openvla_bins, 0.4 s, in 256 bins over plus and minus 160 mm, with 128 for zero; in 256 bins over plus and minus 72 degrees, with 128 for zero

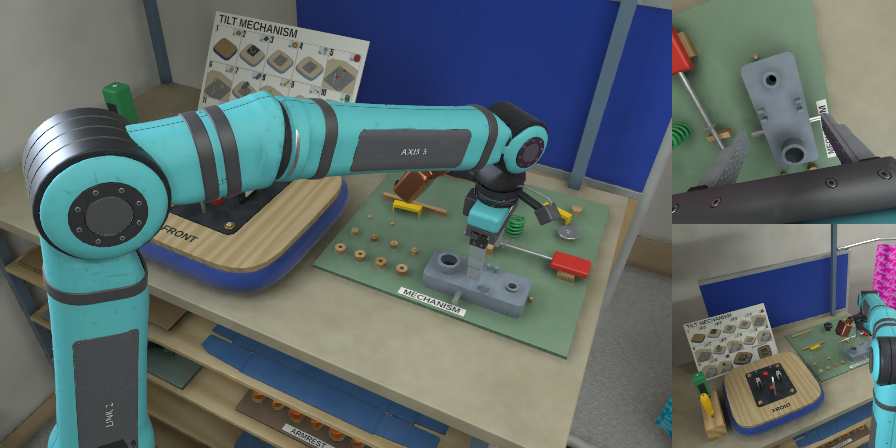R 248 51 962, 1 78 63, -52 54 -66, 86. Base. Camera 739, -1 -78 -63

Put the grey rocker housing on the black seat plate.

132 132 130 128 127 126 198 128 128 128
